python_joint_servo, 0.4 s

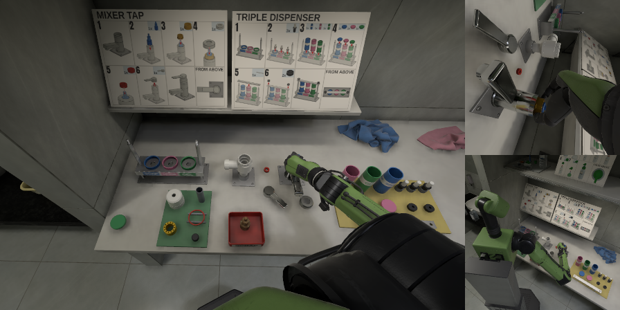R joints -22 44 93 -6 -25, 454 -451 116, 62 -59 -51, 69 73 0, 17, tips 15 24 124, 15 70 125, 6 43 69, -9 40 61. Torso joints 880. Base. Head -25 53. Camera 117 -32 787, 55 -25 -80, -42 -91 0
arm.servo_j([-0.385, 0.773, 1.623, -0.102, -0.439])
arm.gripper.move(0.017)
arm.move_thumb(0.015, 0.024, 0.124)
arm.move_index(0.015, 0.070, 0.125)
arm.move_middle(0.006, 0.043, 0.069)
arm.move_ring(-0.009, 0.040, 0.061)
torso.move(0.880)
base.move(0.000, 0.000, 0.000)
head.move(-0.436, 0.924)

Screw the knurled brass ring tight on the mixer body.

arm.servo_j([-0.188, 0.664, 1.754, -0.840, -0.022])
arm.gripper.move(0.003)
arm.move_thumb(0.017, 0.042, 0.120)
arm.move_index(0.018, 0.050, 0.120)
arm.move_middle(0.006, 0.043, 0.064)
arm.move_ring(-0.009, 0.041, 0.058)
